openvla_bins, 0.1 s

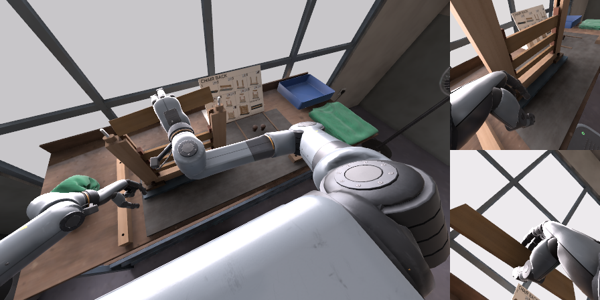R -192 -129 484, -33 -31 89, -30 -86 -41, 46, tips 17 14 124, 26 76 124, 6 77 124, -14 43 57. L -326 183 567, 43 61 67, -7 76 -65, 19, tips 16 -22 123, 26 -70 125, 6 -44 75, -13 -41 66. Base. Head -24 55. Camera 742, 0 -57 -82

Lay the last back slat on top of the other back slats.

128 130 131 127 128 128 84 128 128 128 128 128 128 128 128 128 128 128 128 128 128 128 128 128 128 49 128 128 128 128 128 128 128 128 128 128 128 128 128 128 128 128 128
